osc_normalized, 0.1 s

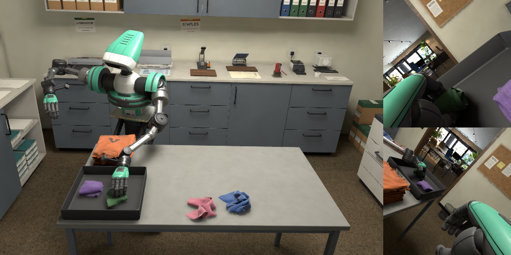R 471 -255 214, 27 22 -94, 72 60 35, 26, tips 15 27 124, 21 67 125, 4 67 125, -13 68 121, -27 70 110. L 814 292 34, 50 13 -86, -83 -23 -51, 11, tips 18 -38 123, 22 -64 126, 3 -63 125, -12 -61 121, -28 -58 109. Base. Camera 1930 950 1012, -87 -23 -44, -27 96 3

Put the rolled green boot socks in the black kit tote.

[0.000, 0.000, 0.000, 0.000, 0.000, 0.000, 0.47, 0.000, 0.000, 0.000, 0.000, 0.000, 0.000, 0.000, 0.000, 0.000, 0.000, 0.000, 0.000, 0.000, 0.000, 0.000, -0.005, 0.000, -0.006, 0.001, 0.018, -0.001, 0.99, -0.003, 0.016, 0.010, 0.000, -0.009, 0.003, 0.000, -0.006, 0.000, 0.000, 0.000, 0.000, 0.000, 0.000, 0.000, 0.000, 0.000, 0.000]
